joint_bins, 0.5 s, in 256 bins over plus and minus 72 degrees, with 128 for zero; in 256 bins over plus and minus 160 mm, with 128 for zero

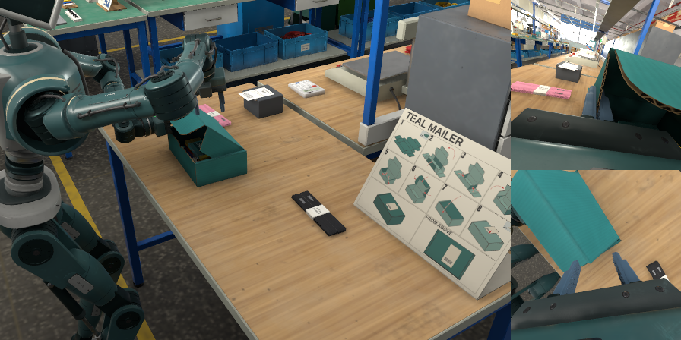R joints 113 44 -102 109 104 -71 -6, 464 -124 242, 19 24 -95, 93 -36 9, 60. L joints 62 35 -112 120 -41 -98 109, 471 114 119, 100 2 4, 2 -100 2, 2. Torso joints 426. Base. Camera 4 -1345 849, 37 76 -53, 89 -45 -1

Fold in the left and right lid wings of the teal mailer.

113 99 133 103 151 125 97 138 128 128 128 128 128 128 128 0 129 128 128 128
